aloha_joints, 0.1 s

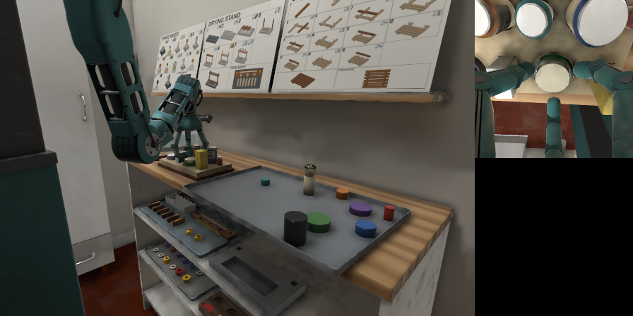R joints -13 7 119 23 -91 151, 429 124 60, 2 1 -100, -65 -76 -2, 51, tips 0 -34 152, 30 17 153, -29 17 152. Torso joints 714. Camera -217 -525 287, 79 55 -25, 57 -82 -1
[-0.225, 0.118, 2.084, 0.396, -1.586, 2.636, 0.35, 0.000, -0.034, 0.152, 0.030, 0.017, 0.153, -0.029, 0.017, 0.152, 0.714]

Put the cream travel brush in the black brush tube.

[-0.226, 0.140, 2.119, 0.396, -1.639, 2.659, 0.35, 0.000, -0.034, 0.153, 0.031, 0.017, 0.152, -0.029, 0.017, 0.152, 0.714]
